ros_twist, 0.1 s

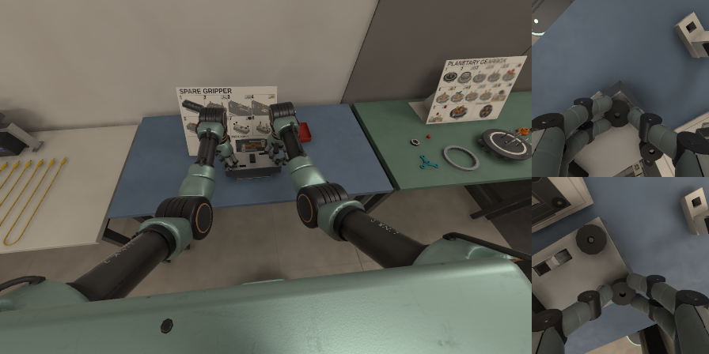R 615 -105 894, 0 0 -100, -42 -91 0, 15, tips 0 -16 144, 12 14 146, -12 17 146. L 614 105 894, 0 0 -100, 67 74 0, 15, tips 0 16 145, 12 -16 146, -12 -16 146. Base. Camera 127 -7 1530, 54 -5 -84, -10 -100 0

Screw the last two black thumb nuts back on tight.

right_twist: {linear: {x: -0.006, y: -0.002, z: -0.001}, angular: {x: 0.00, y: 0.01, z: -2.15}}
right_gripper: {position: 0.001}
right_thumb: {thumb_x: 0.000, thumb_y: 0.000, thumb_z: 0.000}
right_index: {index_x: 0.000, index_y: 0.000, index_z: 0.000}
right_middle: {middle_x: 0.000, middle_y: 0.000, middle_z: 0.000}
left_twist: {linear: {x: -0.004, y: -0.003, z: -0.001}, angular: {x: -0.02, y: -0.07, z: -2.17}}
left_gripper: {position: 0.000}
left_thumb: {thumb_x: 0.000, thumb_y: 0.000, thumb_z: 0.000}
left_index: {index_x: 0.000, index_y: 0.000, index_z: 0.000}
left_middle: {middle_x: 0.000, middle_y: 0.000, middle_z: 0.000}
cmd_vel: {linear: {x: 0.000, y: 0.000}, angular: {z: 0.00}}
